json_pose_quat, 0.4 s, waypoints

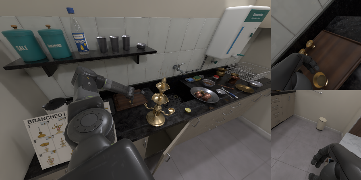R 96 -732 221, 9 32 -94, 96 -27 0, 19, tips 15 30 124, 23 64 125, 7 64 125, -10 40 66, -22 39 59. L 337 609 52, 0 -1 -100, -47 -88 1, 46, tips 15 -16 124, 24 -77 125, 6 -77 125, -10 -40 66, -21 -39 59. Base. Head 57 38. Camera 35 72 666, 43 66 -62, 84 -54 0
{"right": {"position": [0.096, -0.732, 0.221], "rotation": [0.101, -0.787, -0.594, -0.135], "gripper": 0.019, "thumb": [0.015, 0.030, 0.124], "index": [0.023, 0.064, 0.125], "middle": [0.007, 0.064, 0.125], "ring": [-0.010, 0.040, 0.066], "little": [-0.022, 0.039, 0.059]}, "left": {"position": [0.337, 0.609, 0.052], "rotation": [0.003, 0.970, -0.241, 0.000], "gripper": 0.046, "thumb": [0.015, -0.016, 0.124], "index": [0.024, -0.077, 0.125], "middle": [0.006, -0.077, 0.125], "ring": [-0.010, -0.040, 0.066], "little": [-0.021, -0.039, 0.059]}, "base": [0.000, 0.000, 0.000], "head": [0.998, 0.663]}

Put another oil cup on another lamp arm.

{"right": {"index": [0.023, 0.063, 0.125], "middle": [0.006, 0.064, 0.125], "ring": [-0.010, 0.040, 0.065]}, "left": {"position": [0.338, 0.609, 0.043], "gripper": 0.045, "thumb": [0.015, -0.017, 0.124], "index": [0.024, -0.076, 0.125], "middle": [0.006, -0.076, 0.125], "ring": [-0.010, -0.041, 0.066]}}
